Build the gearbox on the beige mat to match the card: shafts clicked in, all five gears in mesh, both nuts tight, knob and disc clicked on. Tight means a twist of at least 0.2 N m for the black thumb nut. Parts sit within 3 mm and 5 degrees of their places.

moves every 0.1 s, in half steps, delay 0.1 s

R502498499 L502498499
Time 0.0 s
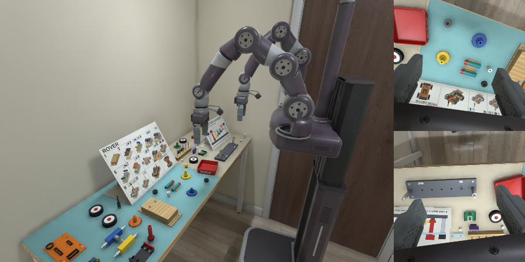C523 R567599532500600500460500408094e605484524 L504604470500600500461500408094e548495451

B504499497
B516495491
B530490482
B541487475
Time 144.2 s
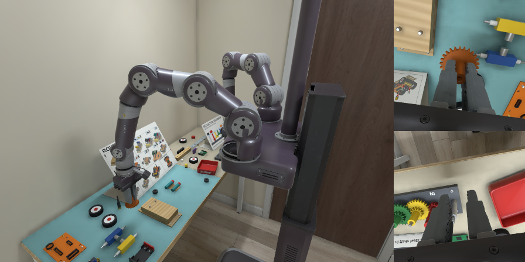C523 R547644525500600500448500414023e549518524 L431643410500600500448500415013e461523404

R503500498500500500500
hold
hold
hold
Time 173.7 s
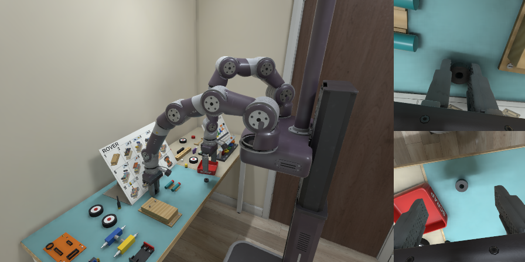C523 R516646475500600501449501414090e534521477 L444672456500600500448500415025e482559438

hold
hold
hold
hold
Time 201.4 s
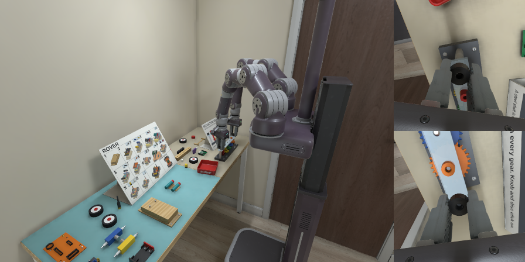C523 R569652588500600500425500566024e579527572 L538653537500600501446500584024e548536500

R501498497501536502500 L501500497500536500500
R501498497500536500500 L501500497500536500500
R501498497500536500500 L501500497500536500500
R501498497503536501500 L501500497500536500500
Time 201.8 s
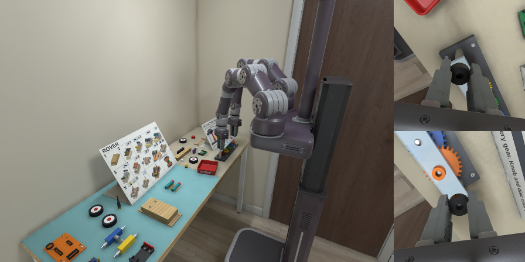C523 R569652588500600500442500582024e579527572 L538653537500600500467500594024e548536500

R501498497503536501500 L501500497500536500500
R501498497501536502500 L501500497501536502500
R501498497501536502500 L501500497501536502500
R501498497501536502500 L501500497500536500500
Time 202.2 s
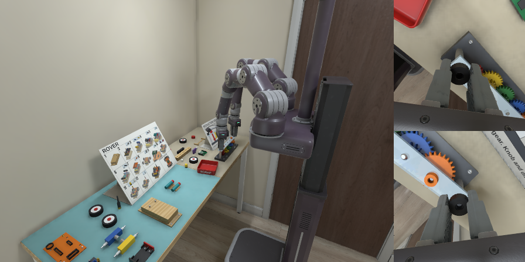C523 R569652588500600500470500596024e579528572 L538653537500600501498499600024e549536500

R501498497501536502500 L501500497500536500500
R501498497501542502500 L501500497500542500500
R501498497500568500500 L501500497500566500500
R501498497502590499500 L501500497500590500500
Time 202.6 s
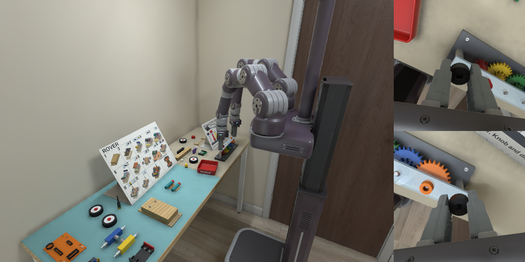C523 R569652588500600500496500600024e579528572 L538653537500600500524500597024e548536500

R501498497503576501500 L501500497500576500500
R501498497501550502500 L501500497500550500500
R501498497500538500500 L501500497500538500500
R501498497500538500500 L501500497500536500500
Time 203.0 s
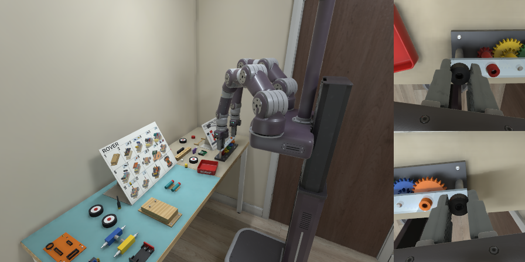C523 R569652588500600500548500588024e579528572 L538653537500600500570500571024e548536500

R501498497500538500500 L501500497500536500500
R501498497500534500500 L501500497500534500500
R501498497500520500500 L501500497500520500500
L501500497500508500500
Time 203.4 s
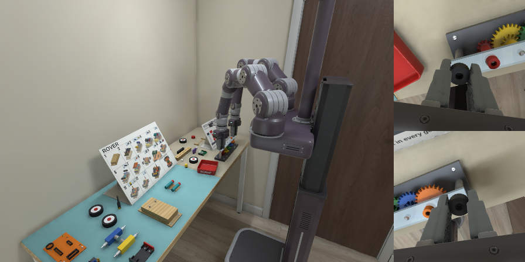C523 R569652588500600500570500572024e579528572 L538653537500600500587500550024e548536500

hold
hold
R501498497500454500514 L501500497500452500514
R501498497500408500509 L501500497500406500508
